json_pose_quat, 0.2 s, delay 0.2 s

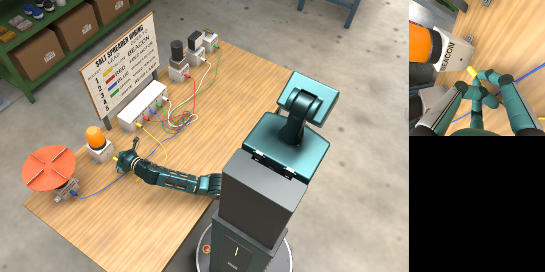R -126 627 47, 3 70 -71, -3 -71 -71, 17, tips 0 29 107, 9 5 151, -10 6 151. Base. Camera -528 -97 1320, 47 32 -83, 57 -82 0
{"arm": {"position": [-0.126, 0.627, 0.047], "rotation": [0.381, -0.924, 0.019, -0.010], "gripper": 0.017, "thumb": [0.000, 0.029, 0.107], "index": [0.009, 0.005, 0.151], "middle": [-0.010, 0.006, 0.151]}, "base": [0.000, 0.000, 0.000]}

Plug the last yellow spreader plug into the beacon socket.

{"arm": {"position": [-0.127, 0.641, 0.044], "rotation": [0.390, -0.920, 0.020, -0.009], "gripper": 0.002, "index": [0.000, 0.001, 0.146], "middle": [0.000, 0.001, 0.146]}}
